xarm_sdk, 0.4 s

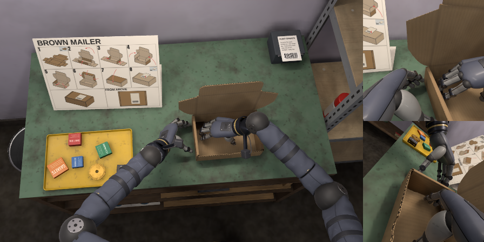R 603 29 25, 1 0 -100, 28 96 0, 96, tips 15 -13 123, 21 106 124, 4 107 125, -13 107 121, -27 103 103. L 614 141 50, -1 -64 -77, -100 -5 5, 86, tips 15 3 125, 21 -97 125, 4 -97 125, -12 -98 122, -28 -98 106. Base. Camera 213 201 1266, 36 -3 -93, -8 -100 0
right.set_servo_cartesian([603.4, 29.0, 24.9, 179.9, 0.3, 164.0])
right.set_gripper_position(850)
right.move_thumb(14.9, -12.5, 122.9)
right.move_index(21.3, 105.6, 124.3)
right.move_middle(4.4, 106.7, 124.8)
right.move_ring(-12.6, 106.9, 121.1)
right.move_little(-27.5, 103.2, 102.9)
left.set_servo_cartesian([614.2, 140.6, 50.4, 176.6, -39.8, -85.2])
left.set_gripper_position(759)
left.move_thumb(15.1, 3.3, 124.6)
left.move_index(21.0, -97.5, 125.3)
left.move_middle(4.1, -97.4, 125.2)
left.move_ring(-12.4, -97.9, 121.7)
left.move_little(-27.7, -98.3, 105.5)
base.move(0.0, 0.0, 0.0)

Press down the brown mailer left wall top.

right.set_servo_cartesian([603.9, 23.5, 27.6, 179.9, 0.3, 164.0])
right.move_thumb(15.0, -12.7, 123.1)
right.move_index(21.4, 106.3, 124.3)
right.move_middle(4.6, 106.5, 124.6)
right.move_ring(-12.5, 106.5, 121.9)
right.move_little(-27.8, 104.5, 101.9)
left.set_servo_cartesian([607.7, 139.4, 59.2, 176.8, -35.7, -85.3])
left.set_gripper_position(761)
left.move_thumb(14.8, 3.6, 124.5)
left.move_index(21.5, -97.3, 125.2)
left.move_middle(4.1, -97.3, 125.2)
left.move_ring(-12.4, -98.1, 121.7)
left.move_little(-27.6, -98.5, 105.8)
base.move(-0.1, 0.0, 0.0)
